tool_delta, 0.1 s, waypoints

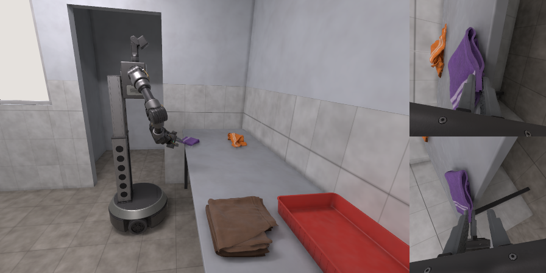R -215 584 1608, 41 46 79, -22 89 -41, 30. L -197 615 1759, 91 41 -2, -41 91 1, 9. Base. Camera 638, 1 30 95, 100 -4 0

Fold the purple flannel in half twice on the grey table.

R495497519500500500500 L500500500500501500496 B501500500
